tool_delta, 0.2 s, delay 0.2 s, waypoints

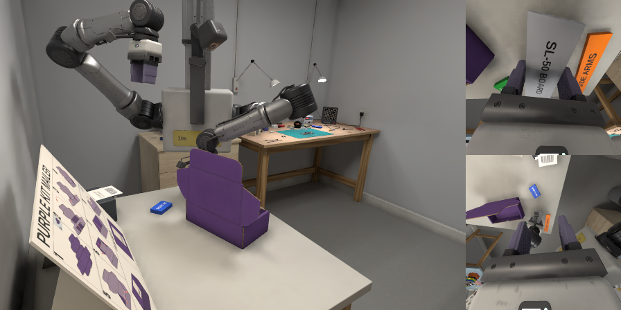R -265 27 837, -8 99 -11, -77 0 63, 50. L -75 398 917, 0 100 0, -32 0 95, 57. Base. Camera 437, 1 29 96, 100 -4 0

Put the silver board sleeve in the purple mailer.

R501500500499501500500 L500468440500500516498 B500500500
